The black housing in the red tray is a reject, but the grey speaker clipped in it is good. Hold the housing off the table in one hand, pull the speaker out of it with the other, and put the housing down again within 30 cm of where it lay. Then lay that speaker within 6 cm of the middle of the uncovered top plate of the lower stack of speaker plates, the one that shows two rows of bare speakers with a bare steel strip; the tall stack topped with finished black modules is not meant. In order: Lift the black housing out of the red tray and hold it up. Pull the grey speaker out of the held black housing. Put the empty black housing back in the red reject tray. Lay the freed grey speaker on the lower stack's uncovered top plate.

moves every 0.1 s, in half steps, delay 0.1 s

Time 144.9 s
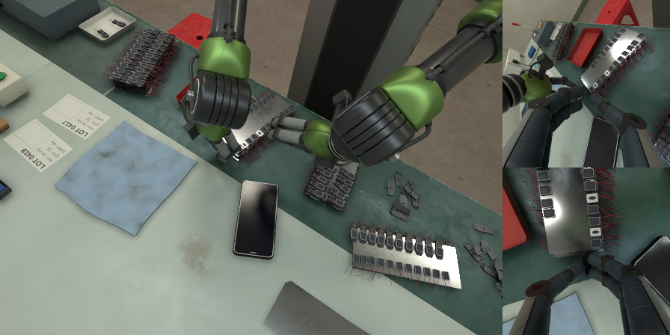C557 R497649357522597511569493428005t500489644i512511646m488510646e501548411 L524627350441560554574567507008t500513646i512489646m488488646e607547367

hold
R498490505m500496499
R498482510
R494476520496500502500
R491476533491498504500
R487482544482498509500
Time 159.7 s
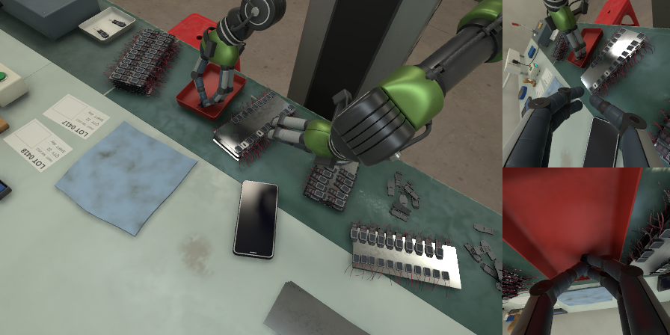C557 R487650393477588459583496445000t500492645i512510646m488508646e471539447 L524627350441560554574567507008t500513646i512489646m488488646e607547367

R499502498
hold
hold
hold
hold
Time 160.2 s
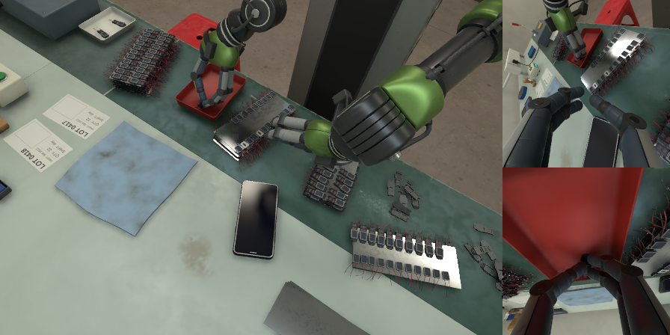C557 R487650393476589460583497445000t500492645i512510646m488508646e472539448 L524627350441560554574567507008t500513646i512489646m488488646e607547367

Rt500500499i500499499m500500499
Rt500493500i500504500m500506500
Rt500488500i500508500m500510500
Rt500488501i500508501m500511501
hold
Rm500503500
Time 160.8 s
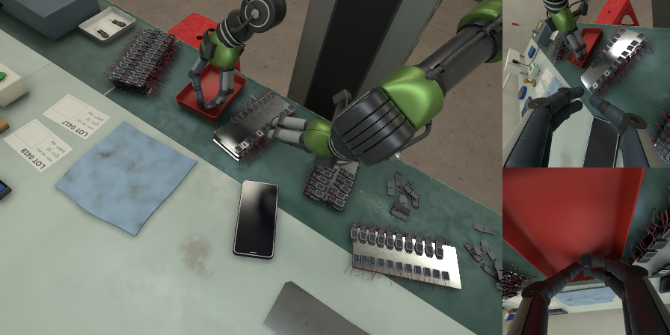C557 R487650393476589460583497445019t500481645i512517647m488518646e472539448 L524627350441560554574567507008t500513646i512489646m488488646e607547367

Rt500500501
Ri500501500
hold
hold
R503498501503502496500t500503500i500497500m500497501
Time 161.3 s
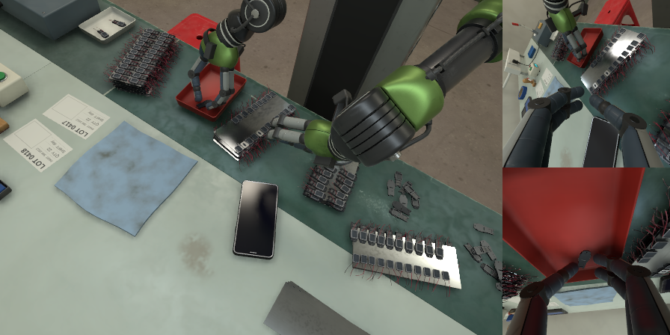C557 R487650393476589460583497445022t500480646i512519647m488519646e472539448 L524627350441560554574567507008t500513646i512489646m488488646e607547367

R501496502506504493500t500505498i500497499m500498499
R501494502512508488500t500502499i500498500m500497500
R499492503515512484500
R499492503520516482500
R499494503521518479500
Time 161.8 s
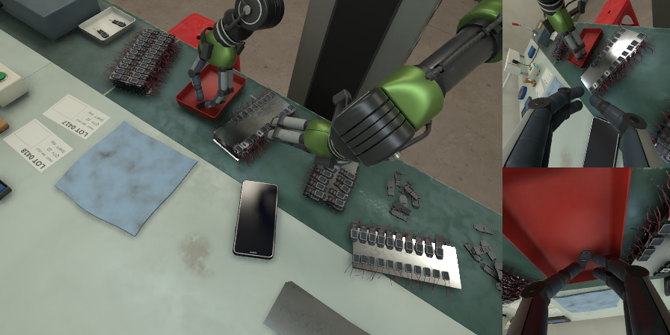C557 R487650394481593468580495440016t500483645i512516647m488516646e481538456 L524627350441560554574567507008t500513646i512489646m488488646e607547367

R499496503522520476500
R497498504522520476500
R497498504522518476500
R498498501521518479500
R498498501516514483500
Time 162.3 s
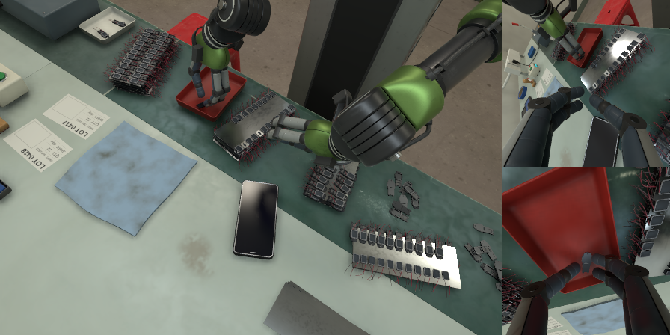C557 R487649395494599485570493429016t500483645i512516647m488516646e500540458 L524627350441560554574567507008t500513646i512489646m488488646e607547367

R498500501514510487500
hold
R500500500505504496500
hold
hold
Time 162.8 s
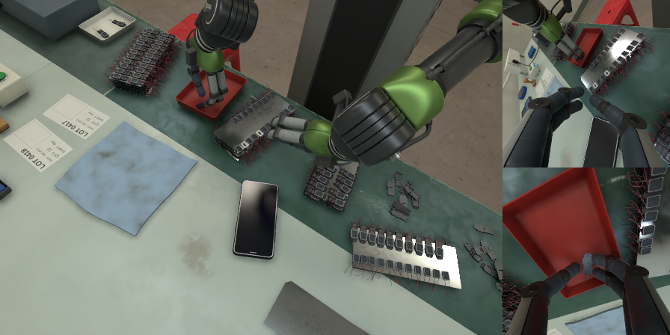C557 R487649395499600491566494425016t500483645i512516647m488516646e505541455 L524627350441560554574567507008t500513646i512489646m488488646e607547367

hold
R500500500500504500500
R500502500498510501500
R501502497498514501500
R501502497499518503500
R501502497499520503500
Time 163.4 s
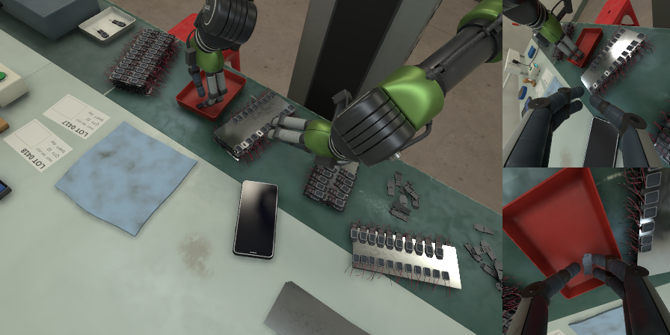C557 R487650394498600490561494421016t500483645i512516647m488516646e505541455 L524627350441560554574567507008t500513646i512489646m488488646e607547367

R501504497499520503500
R501508497
R501510497500510500500
hold
R502506499
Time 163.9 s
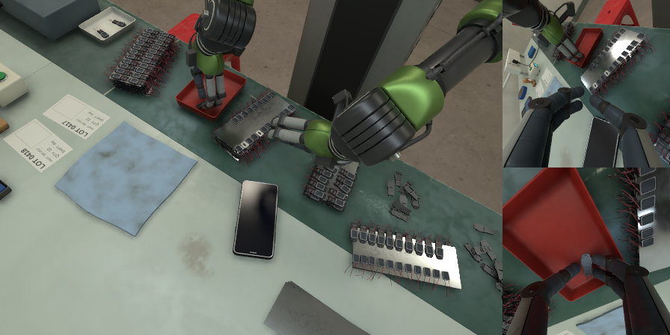C557 R487651394496599490554494416016t500483645i512516647m488516646e505542453 L524627350441560554574567507008t500513646i512489646m488488646e607547367

hold
hold
hold
Rt500503500i500495500m500496500
Rt500504500m500495500
Ri500495500m500495500
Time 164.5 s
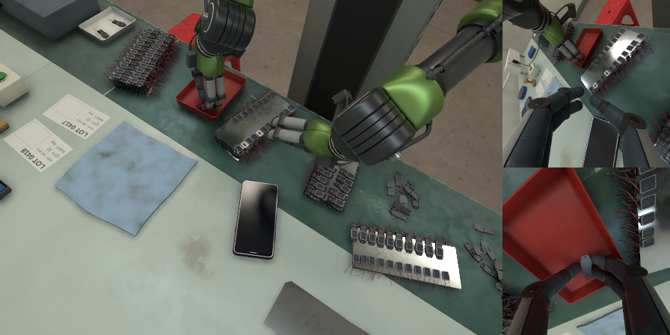C557 R487651394496599490553494416011t500485645i512513647m488513647e505542452 L524627350441560554574567507008t500513646i512489646m488488646e607547367

Rt500504501i500494500m500495500
Rt500499501i500499500m500495500
Rt500501500i500498500m500499500
Rt500504498i500496498m500498499
Rt500506497i500495498m500497498
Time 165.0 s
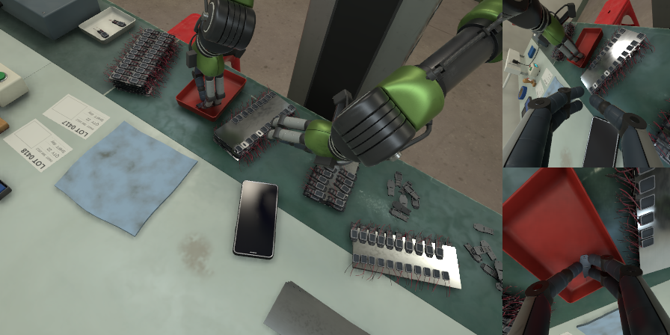C557 R487651394496599490553494416006t500487645i512510647m488510647e505542452 L524627350441560554574567507008t500513646i512489646m488488646e607547367

Rt500506498i500494498m500495498
hold
Rt500504499
hold
hold
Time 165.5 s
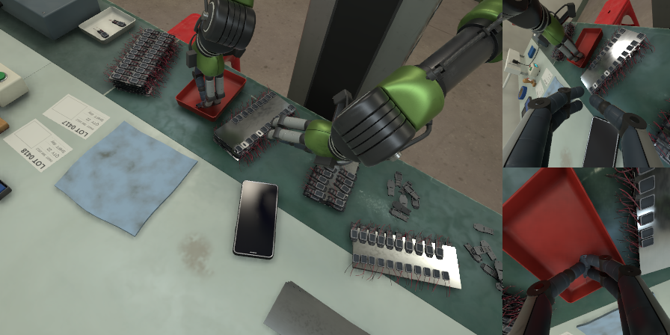C557 R487651394496599490553494416001t500490644i512508646m488508646e505542452 L524627350441560554574567507008t500513646i512489646m488488646e607547367

R501498502
R501494502
R503486501
R504476500
R505466497
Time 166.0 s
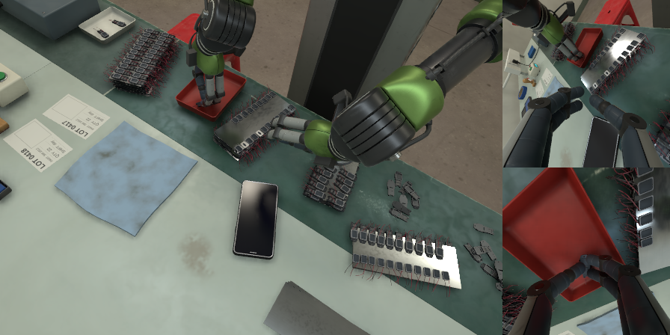C557 R487649394496599491553494416001t500490644i512508647m488508646e505542454 L524627350441560554574567507008t500513646i512489646m488488646e607547367

R506462490500502500500
R510468475500510500500
R515478457500516500500
R519490442501524497500
R521494432501528497500
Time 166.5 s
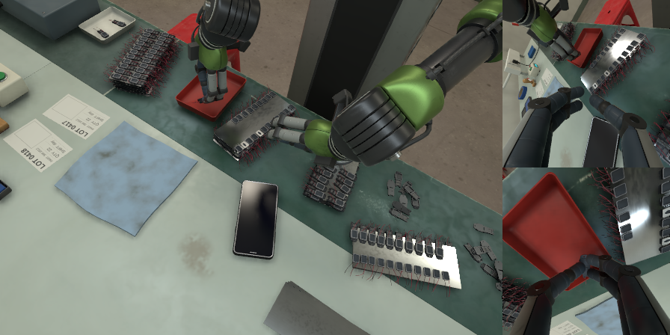C557 R489644389496599491547494412001t500490644i512508647m488508646e503542452 L524627350441560554574567507008t500513646i512489646m488488646e607547367

R522496430501530497500
R521498428501530497500
R519498433501528497500
R518502440501524497500
R514510456502516499500
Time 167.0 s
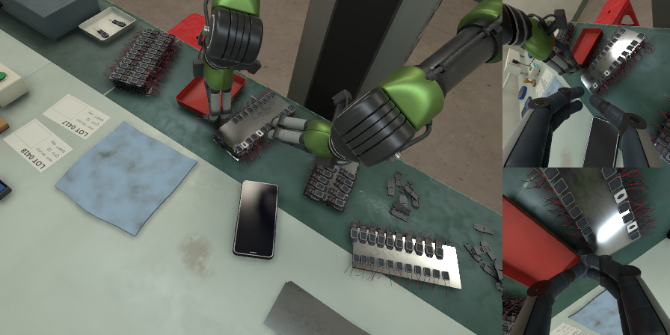C557 R493644376495600492529494405001t500490644i512508647m488508646e502546439 L524627350441560554574567507008t500513646i512489646m488488646e607547367

R511516468502510499500
R508522480
R506520488
R503514492
hold
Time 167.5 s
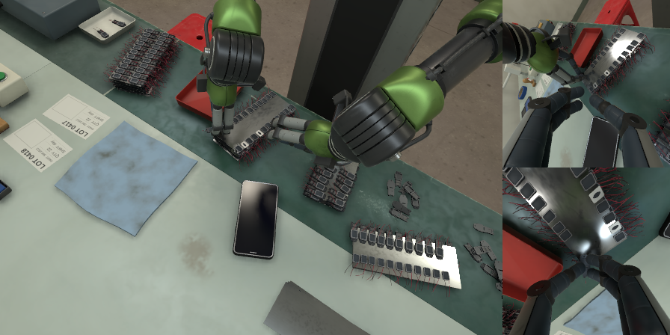C557 R495647371495600493525495403001t500490644i512508647m488508646e502548432 L524627350441560554574567507008t500513646i512489646m488488646e607547367

hold
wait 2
R504502498
R505504497
R504506498
hold
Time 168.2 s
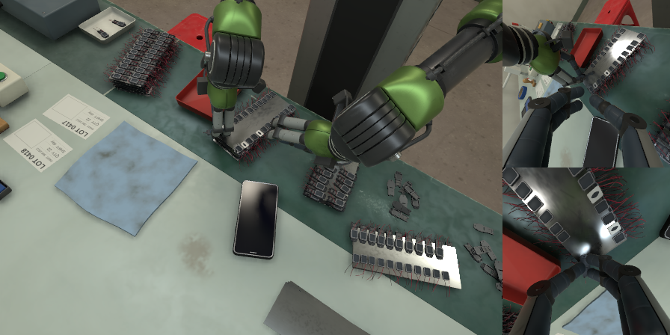C557 R495648370495600493525495403001t500490644i512508647m488508646e502548431 L524627350441560554574567507008t500513646i512489646m488488646e607547367

hold
hold
R501502502i500496498
Rt500500499i500499499m500500499
Rt500494501i500506500m500507500
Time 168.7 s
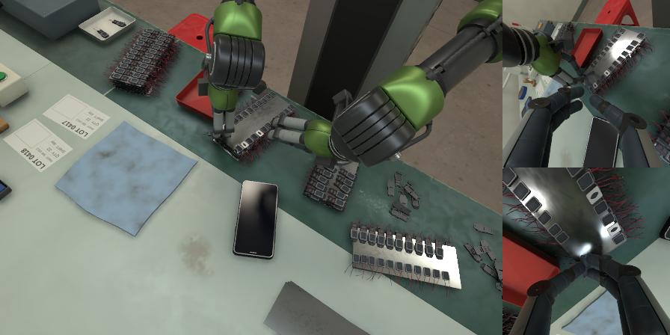C557 R495648370496600493525495403001t500490644i512508646m488508646e502548431 L524627350441560554574567507008t500513646i512489646m488488646e607547367

Rt500490501i500510500m500511500
Rt500490502i500511501m500510501
Rt500493501
Rt500498500i500503500
hold
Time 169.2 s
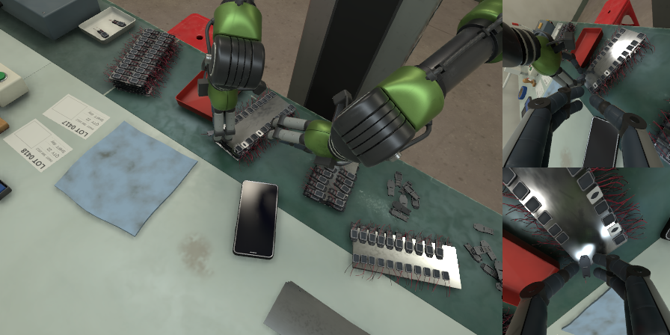C557 R495649370496600493525495403022t500480645i512519647m488518646e502548431 L524627350441560554574567507008t500513646i512489646m488488646e607547367

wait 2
R500498500500498496500t500502500i500499500m500499500
R498498501500496491500t500505498i500496499m500496499
R496496500500490482500t500501500i500499500m500499500
R494496501500486476500t500503499i500497499m500497499
R491496500501484471500t500499500i500500501m500500501
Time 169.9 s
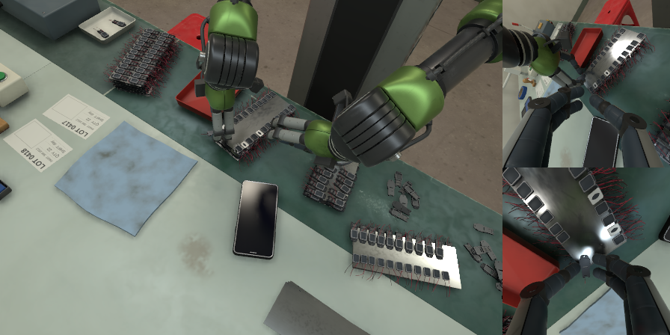C557 R495648370504600494528493404017t500483645i512517646m488516646e502548431 L524627350441560554574567507008t500513646i512489646m488488646e607547367

R489496501502482468500t500503499i500498499m500498499
R489496501502480466500t500504499i500496499m500496499
R489498501502480466500t500499501i500499500m500499500
R489500501502480466500i500502501m500502501
R489502501503480465500
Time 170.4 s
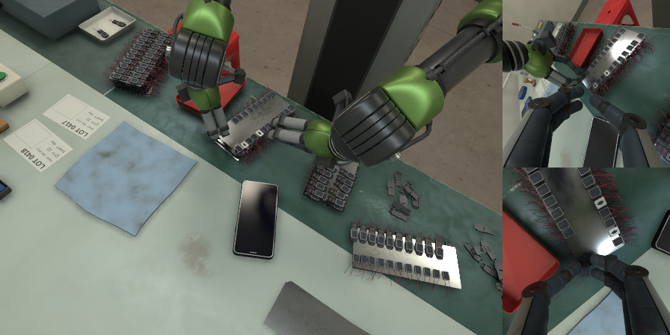C557 R493648370527596497538486409014t500484645i512515646m488515646e504548428 L524627350441560554574567507008t500513646i512489646m488488646e607547367

R491504500503480465500
R492504502503480465500
R491504500502480466500
R489504501502480466500
R489504501502480466500
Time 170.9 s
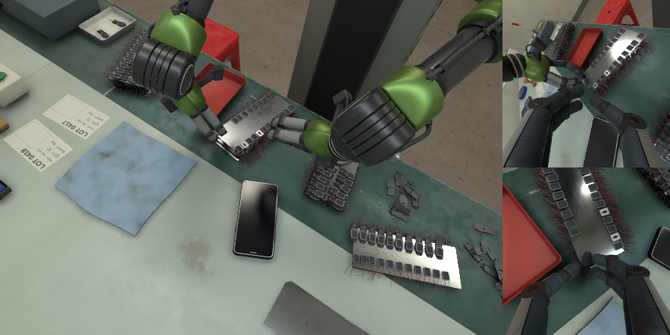C557 R492649370549587504546478414017t500483645i512517646m488516646e502549419 L524627350441560554574567507008t500513646i512489646m488488646e607547367

R491504500502480466500
R491504500502480466500
R491504500502482468500
R493504499502484472500
R496502500501488479500
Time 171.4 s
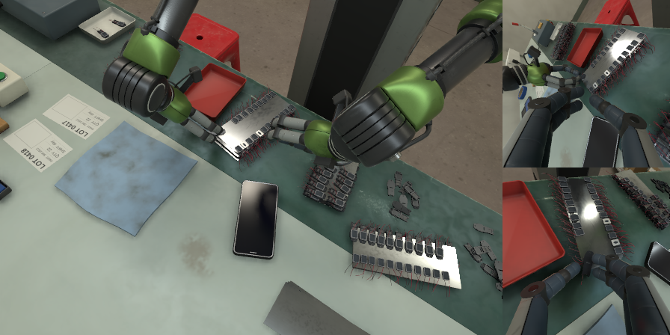C557 R490649370567573513550468420017t500483645i512517646m488516646e495548407 L524627350441560554574567507008t500513646i512489646m488488646e607547367

hold
hold
hold
hold
hold
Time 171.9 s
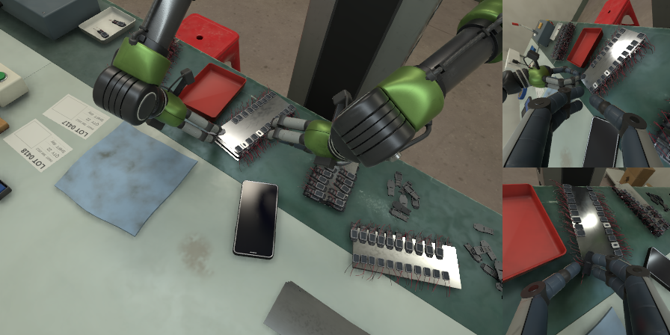C557 R490649370570570515551465421017t500483645i512517646m488516646e493547404 L524627350441560554574567507008t500513646i512489646m488488646e607547367

hold
R500504500499500498500
R499508503
R499510503
R501510502499500498500
hold
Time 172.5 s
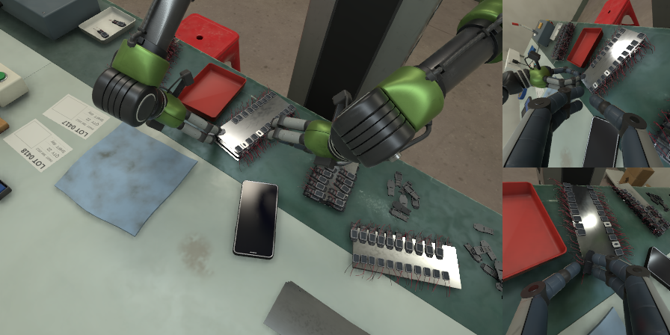C557 R490651370571569515551465421017t500483645i512517646m488516646e492547402 L524627350441560554574567507008t500513646i512489646m488488646e607547367

hold
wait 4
R501498502
hold
hold
hold
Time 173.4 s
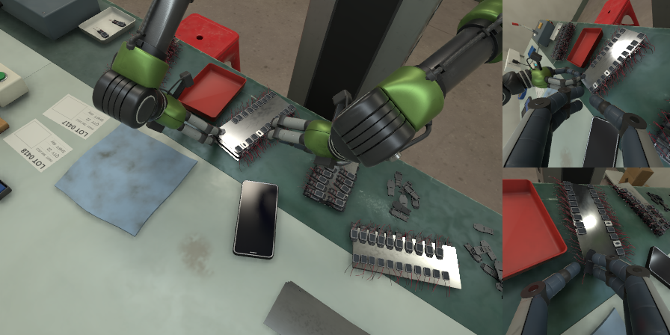C557 R490651370571569515551464421017t500483645i512517646m488516646e491546402 L524627350441560554574567507008t500513646i512489646m488488646e607547367

hold
Rt500503500i500496500m500496500
Rt500504500
Rt500504500i500495500m500495500
Rt500504500i500495500m500495500
Rt500504500i500495500m500495500
Rt500499500i500495500m500499500
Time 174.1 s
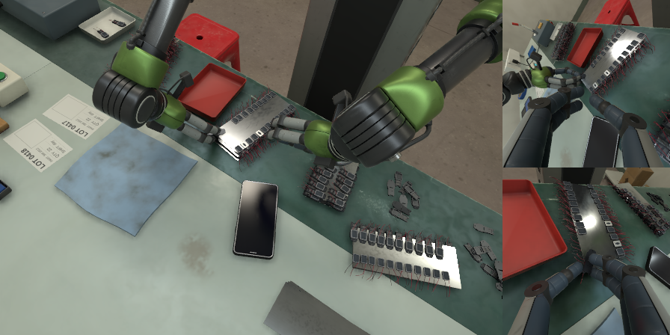C557 R490651370571569515551464421007t500487645i512512647m488511647e491546402 L524627350441560554574567507008t500513646i512489646m488488646e607547367

Rt500499500i500494500
hold
Rt500503499i500498499m500497499
Rt500506498i500496497m500495498
Rt500508497i500495497m500494498
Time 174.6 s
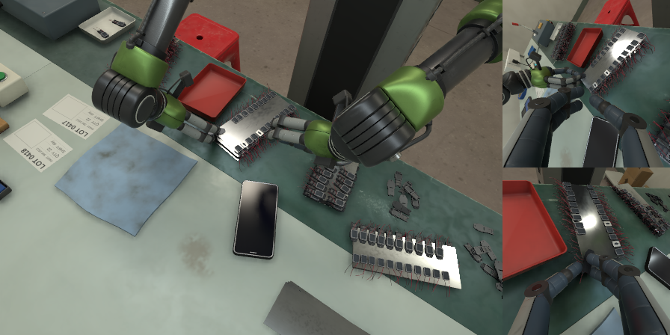C557 R490651370571569515551464421007t500486646i512509647m488510647e491546402 L524627350441560554574567507008t500513646i512489646m488488646e607547367

Ri500494497
Rt500506498i500495498
Rm500494498
Ri500496499
Rm500493497
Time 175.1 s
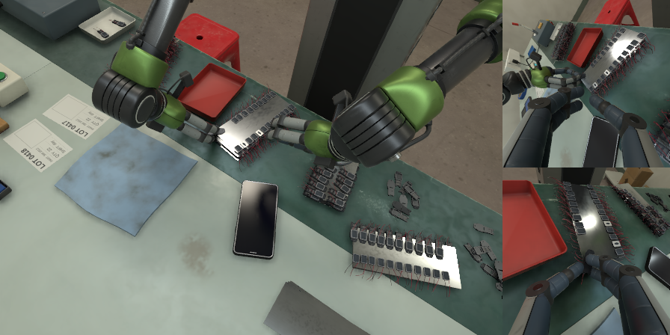C557 R490651370571569515551464421004t500488645i512508646m488510647e491546401 L524627350441560554574567507008t500513646i512489646m488488646e607547367

hold
hold
hold
hold
Ri500498500
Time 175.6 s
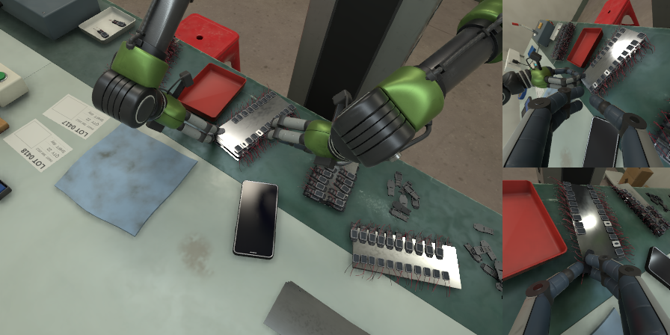C557 R490651370571569515551464421004t500488645i512507646m488510647e491546401 L524627350441560554574567507008t500513646i512489646m488488646e607547367

hold
hold
hold
hold
hold
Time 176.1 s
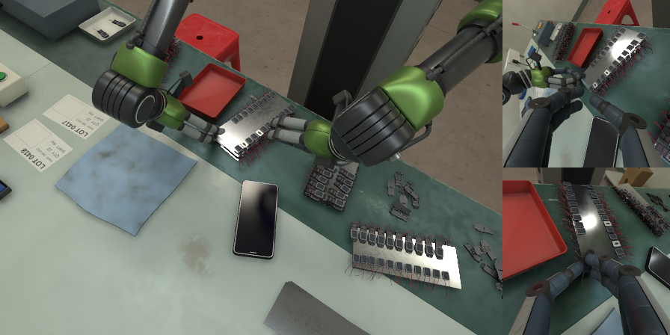C557 R490651370571569515551464421004t500488645i512508646m488510647e491546401 L524627350441560554574567507008t500513646i512489646m488488646e607547367

hold
R501500502498500501500
hold
hold
hold
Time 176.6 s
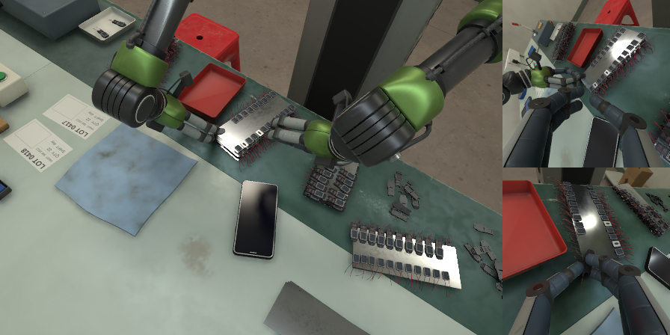C557 R490651370571569514551464422004t500488645i512508646m488510647e492547402 L524627350441560554574567507008t500513646i512489646m488488646e607547367

R500502500500500500500
hold
hold
hold
hold
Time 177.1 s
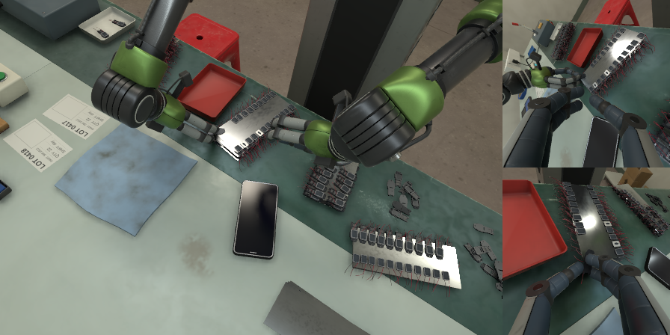C557 R490651370571568514551464422004t500488645i512508646m488510647e491546401 L524627350441560554574567507008t500513646i512489646m488488646e607547367

hold
hold
hold
hold
hold
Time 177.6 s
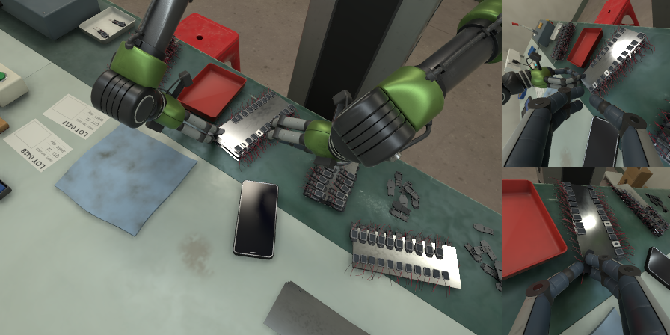C557 R490651370571568514551464422004t500488645i512508646m488510647e491546401 L524627350441560554574567507008t500513646i512489646m488488646e607547367

hold
hold
hold
hold
hold
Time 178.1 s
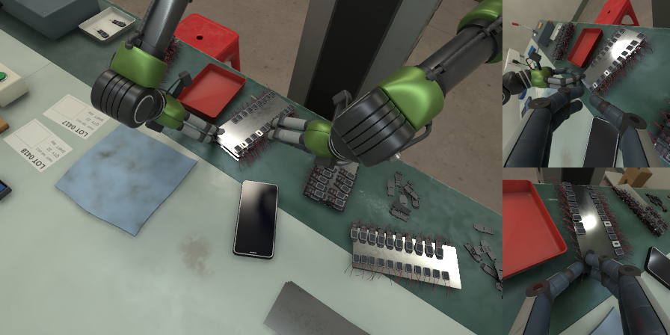C557 R490651370571568514551464422004t500488645i512508646m488510647e491546401 L524627350441560554574567507008t500513646i512489646m488488646e607547367

hold
hold
Rt500506497i500499500m500492496
hold
hold
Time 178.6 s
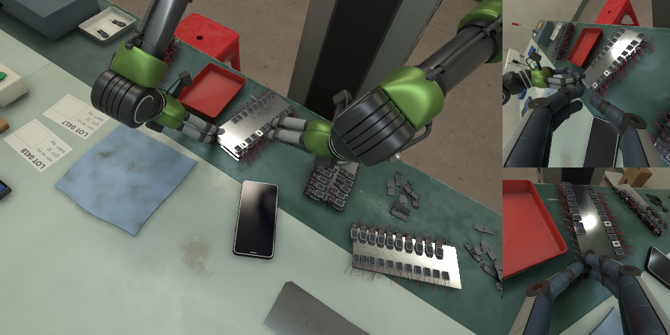C557 R490651370571568514551464422004t500488645i512508646m488510646e491546401 L524627350441560554574567507008t500513646i512489646m488488646e607547367

hold
hold
hold
hold
hold
